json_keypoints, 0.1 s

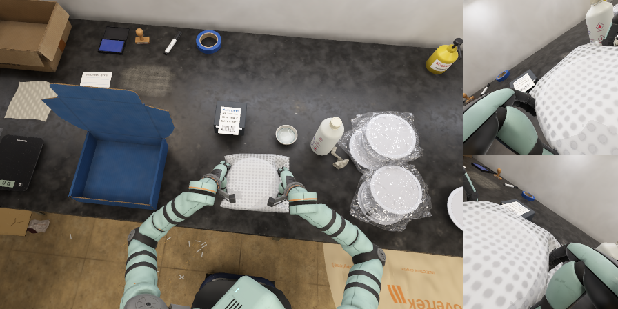R 510 -78 130, 1 26 -97, 100 -1 0, 64, tips 6 0 104, 14 79 105, 3 75 105. L 508 91 131, 0 -26 -97, -100 0 -1, 71, tips 12 2 104, 18 -81 105, 3 -80 105. Base. Camera 189 37 1185, 36 4 -93, 11 -99 0
{"right": {"points": [509.3, -109.0, 245.7, 467.9, -77.8, 129.6, 551.9, -78.6, 129.8], "thumb": [6.4, 0.1, 103.7], "index": [14.1, 78.9, 104.9], "middle": [3.0, 74.5, 105.2]}, "left": {"points": [507.5, 122.2, 247.3, 462.8, 90.9, 131.3, 553.4, 90.9, 131.7], "thumb": [12.4, 2.4, 104.3], "index": [18.0, -81.3, 105.0], "middle": [3.1, -80.2, 105.3]}, "base": [0.0, 0.0, 0.000]}

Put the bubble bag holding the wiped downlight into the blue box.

{"right": {"points": [508.4, -105.6, 245.9, 474.2, -74.8, 129.9, 542.8, -74.9, 129.9], "thumb": [12.5, 2.7, 104.4], "index": [18.1, 75.9, 105.1], "middle": [3.1, 74.1, 105.2]}, "left": {"points": [506.9, 118.2, 248.7, 463.6, 86.8, 132.7, 551.2, 86.5, 133.2], "thumb": [21.4, -0.3, 104.5], "index": [20.5, -80.3, 105.5], "middle": [3.1, -80.4, 105.3]}, "base": [-0.2, 9.2, 0.000]}
